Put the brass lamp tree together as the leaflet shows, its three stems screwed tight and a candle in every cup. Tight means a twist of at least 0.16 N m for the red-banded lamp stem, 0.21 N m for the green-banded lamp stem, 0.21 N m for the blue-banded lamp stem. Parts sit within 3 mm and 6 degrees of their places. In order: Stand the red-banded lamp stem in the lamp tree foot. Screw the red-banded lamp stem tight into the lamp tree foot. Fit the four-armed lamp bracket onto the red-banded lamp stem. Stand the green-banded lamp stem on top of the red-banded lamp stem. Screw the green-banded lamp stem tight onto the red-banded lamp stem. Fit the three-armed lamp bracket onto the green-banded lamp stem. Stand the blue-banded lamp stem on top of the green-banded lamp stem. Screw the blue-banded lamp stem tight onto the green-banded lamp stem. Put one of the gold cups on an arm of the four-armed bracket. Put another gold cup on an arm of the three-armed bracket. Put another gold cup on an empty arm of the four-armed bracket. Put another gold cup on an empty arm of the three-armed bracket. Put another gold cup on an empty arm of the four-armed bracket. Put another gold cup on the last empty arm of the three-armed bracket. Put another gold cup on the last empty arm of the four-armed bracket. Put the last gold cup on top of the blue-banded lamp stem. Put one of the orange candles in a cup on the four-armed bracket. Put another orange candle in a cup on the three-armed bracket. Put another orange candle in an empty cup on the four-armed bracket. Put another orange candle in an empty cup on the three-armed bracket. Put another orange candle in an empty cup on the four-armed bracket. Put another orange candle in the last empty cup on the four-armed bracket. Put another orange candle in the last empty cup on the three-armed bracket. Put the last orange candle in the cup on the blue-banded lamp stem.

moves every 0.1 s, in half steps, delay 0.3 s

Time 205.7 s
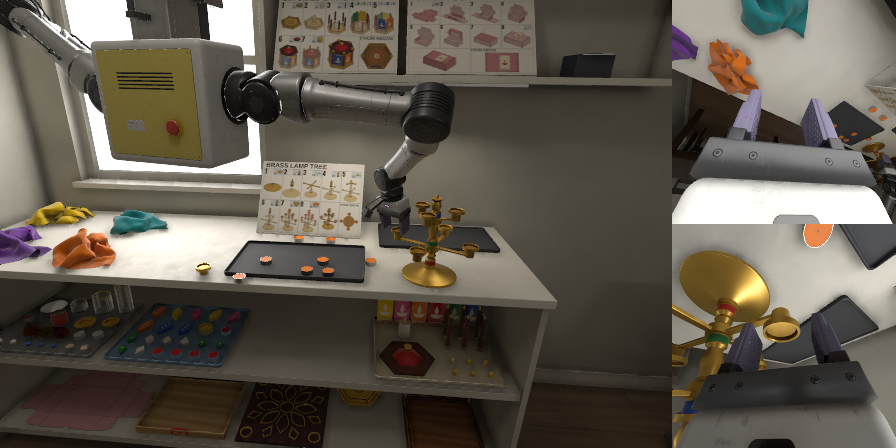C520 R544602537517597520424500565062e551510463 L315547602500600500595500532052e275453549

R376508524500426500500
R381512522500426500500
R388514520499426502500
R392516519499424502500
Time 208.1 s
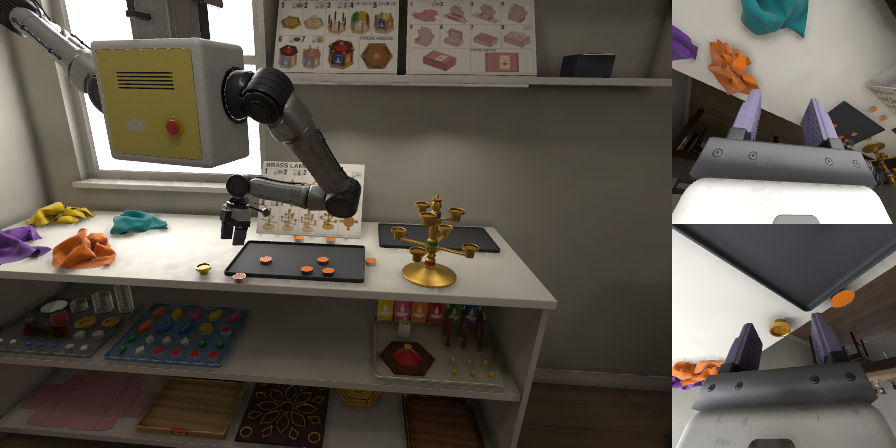C520 R412620529485597480580500439062e497580530 L315547602500600500595500532052e275452549

R476516484500486500500
hold
hold
hold
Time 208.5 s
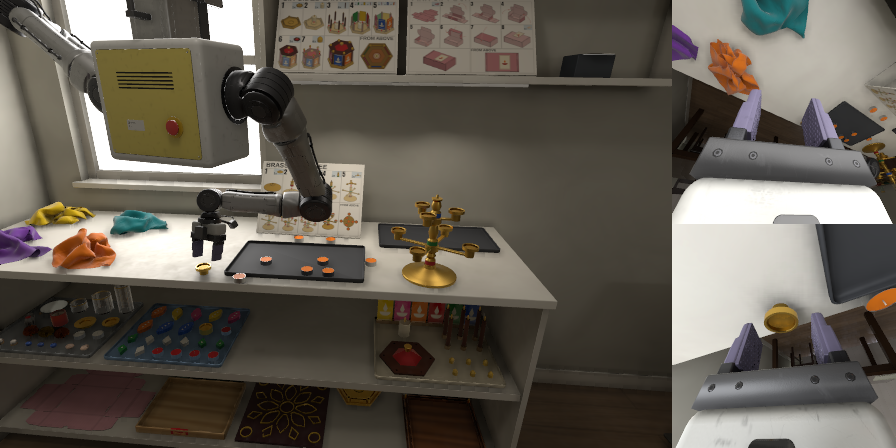C520 R398629521492597476594500467062e483583533 L315547602500600500595500532052e275452549

R499512502
R499524502
R500528500
R500526500
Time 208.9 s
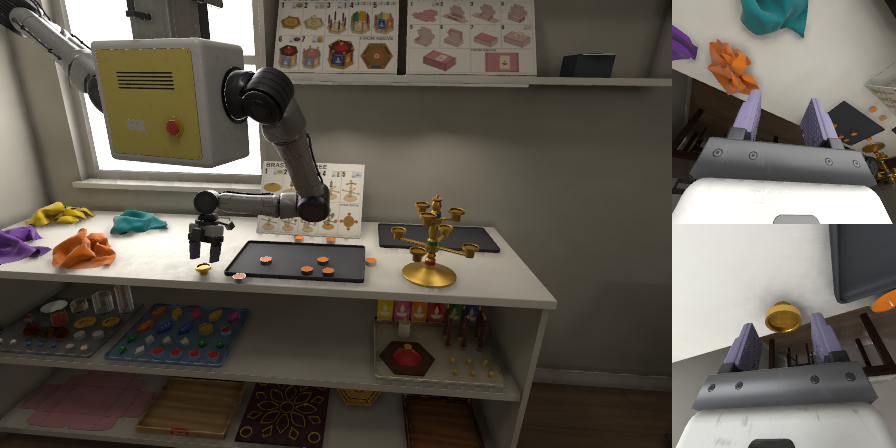C520 R398629521491597475595500468062e484583533 L315547602500600500595500532052e275452549

R500520500
R500514500
hold
R500502500
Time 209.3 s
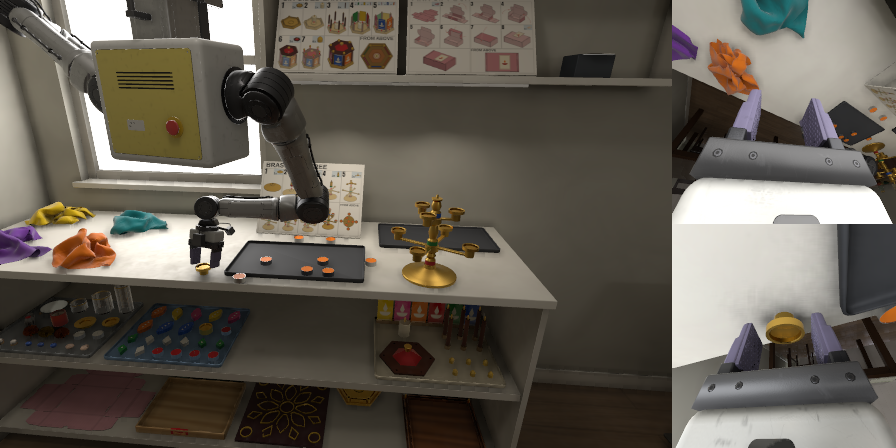C520 R398635521491597475595500467062e483584532 L315547602500600500595500532052e275452549

hold
hold
R500500500500500500480
hold
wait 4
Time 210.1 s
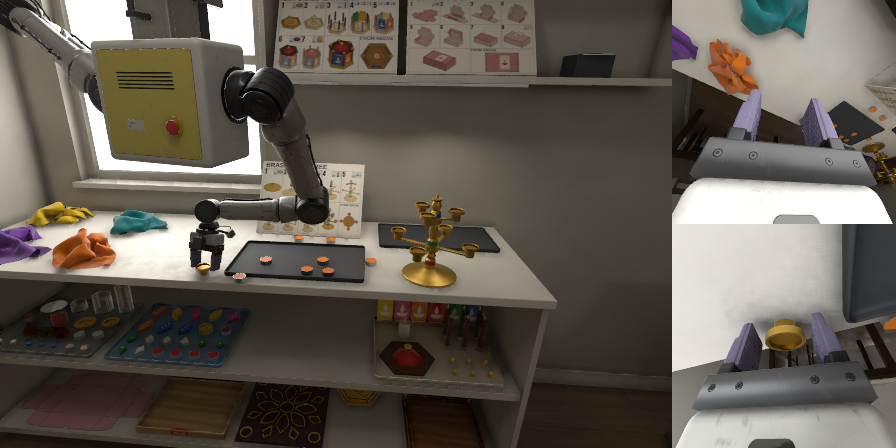C520 R398636521491597475595500467062e483584531 L315547602500600500595500532052e275452549

hold
hold
R502484501500500500495
R504456501
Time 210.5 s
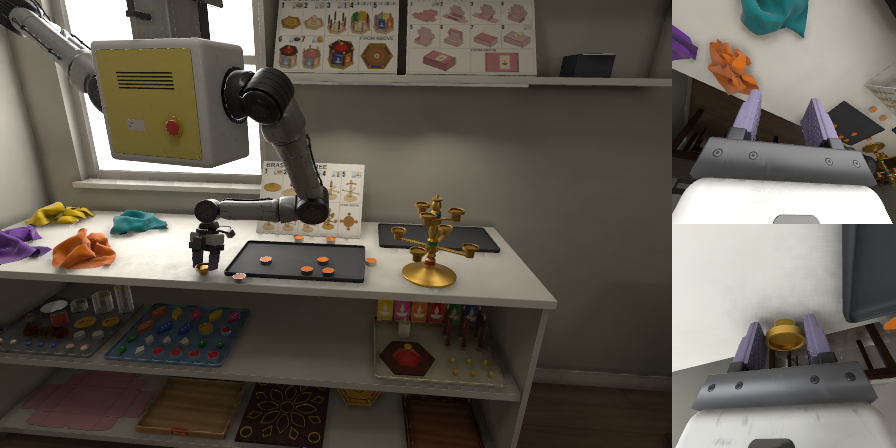C520 R398636521491597475595500467047e483584531 L315547602500600500595500532052e275452549

R520434511
R547422524
R578428537
R600444542
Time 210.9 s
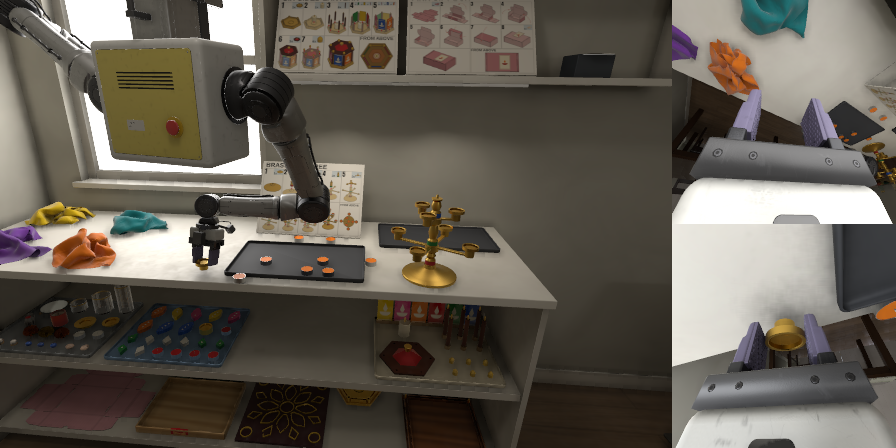C520 R401626522491597476595501467047e485582534 L315547602500600500595500532052e275452549

R613462542
R618470537500502500500
R622474532500506500500
R622474526500508500500
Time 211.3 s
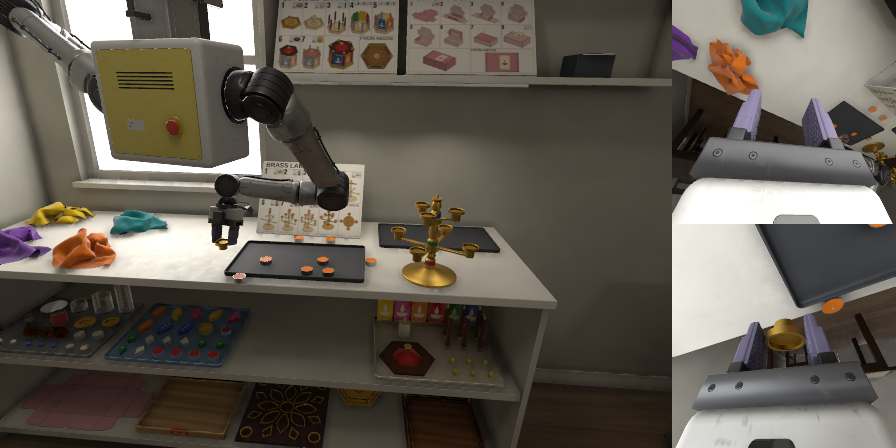C520 R422615531491597476594501467047e505571536 L315547602500600500595500532052e275452549

R622472520499508497500
R624468514499510497500
R623466509500512500500
R623464505500512500500
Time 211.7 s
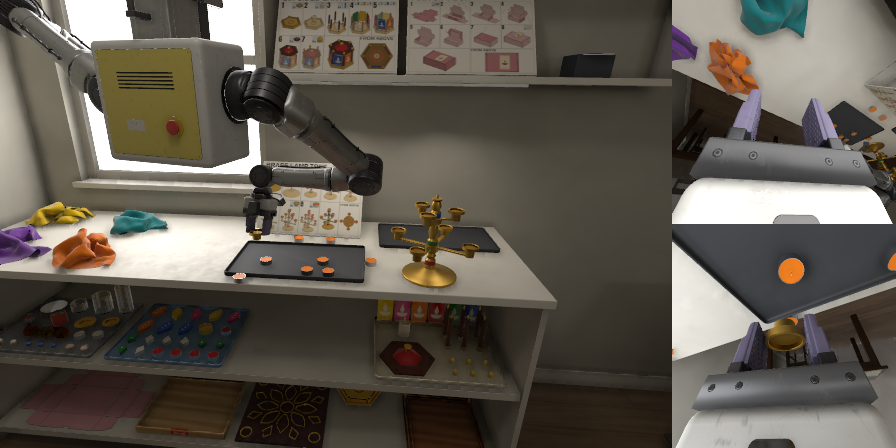C520 R448609536490597476592500462047e528556526 L315547602500600500595500532052e275452549

R620464502500512500500
R618460499500512500500
R620456494498512499500
R620454494500514500500
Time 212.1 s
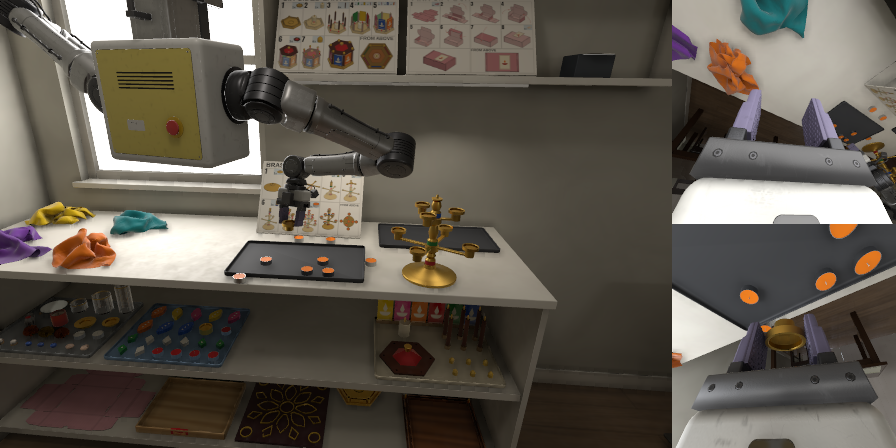C520 R474601537487597477589501454047e545538507 L315547602500600500595500532052e275452549

R617452490500514500500
R614450487500514500500
R614446485499514497500
R613444483499514497500
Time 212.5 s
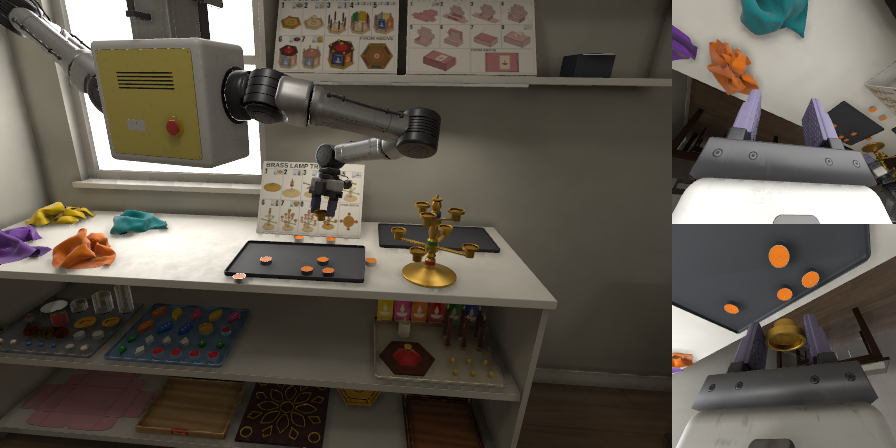C520 R497592535485596478584501446047e552521485 L315547602500600500595500532052e275452549

R611442482500514500500
R610442480500512500500
R612442480500512500500
R613444478498512499500
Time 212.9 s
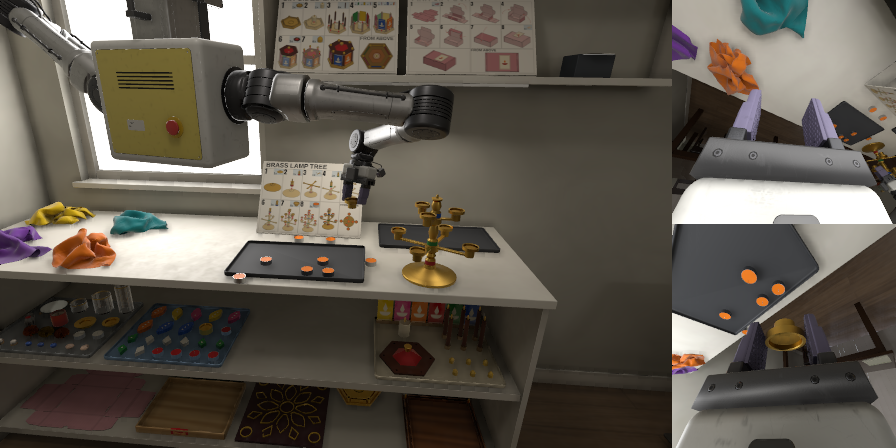C520 R524578531483597480577501436047e552509467 L315547602500600500595500532052e275452549

R615450477498512499500
R617456478500512500500
R619468478501512498500
R622484482499510497500
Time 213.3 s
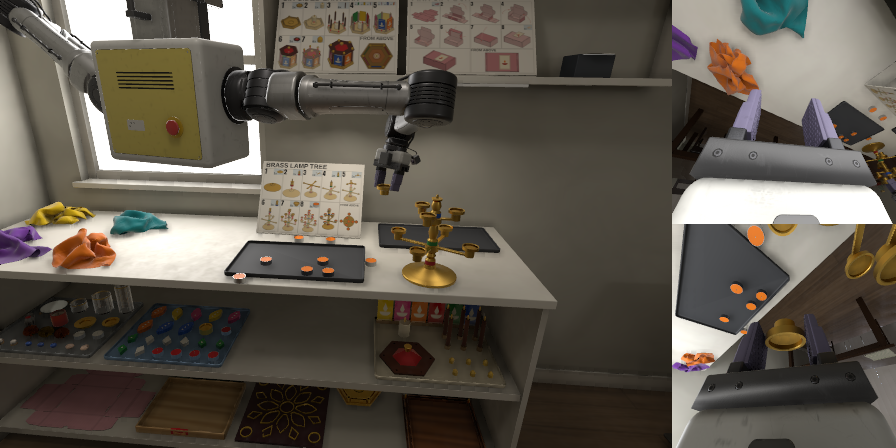C520 R545568527481596481572501431047e549503456 L315547602500600500595500532052e275452549

R612504487498508499500
R589518492
R556520496501502498500
R523512499
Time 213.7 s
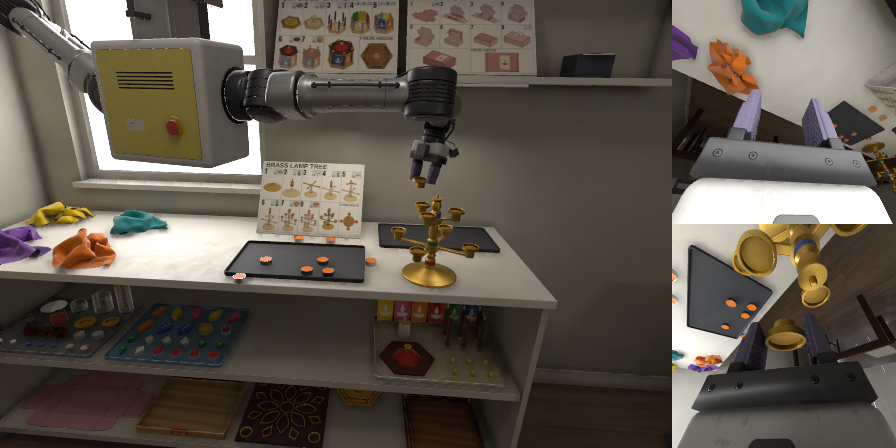C520 R570564523479596483566501425047e549502457 L315547602500600500595500532052e275452549

hold
hold
R499500502
hold
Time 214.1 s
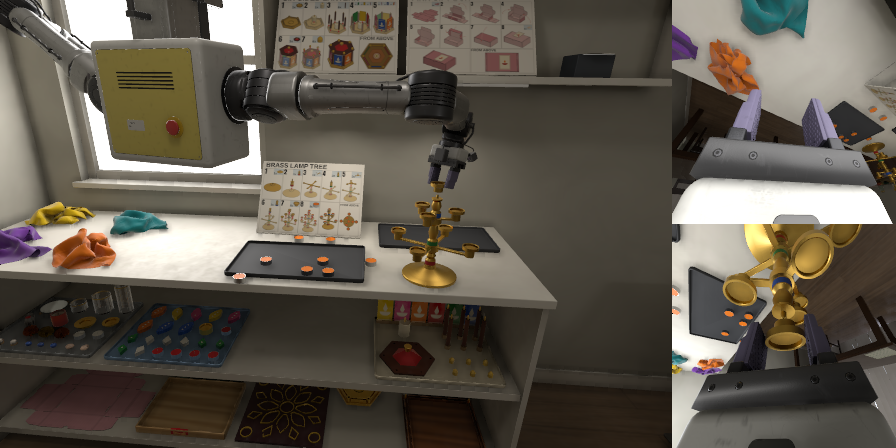C520 R577566522480597483566501425047e550504459 L315547602500600500595500532052e275452549

hold
R500506500
R502510501
R502512501
R500512500
R498512499
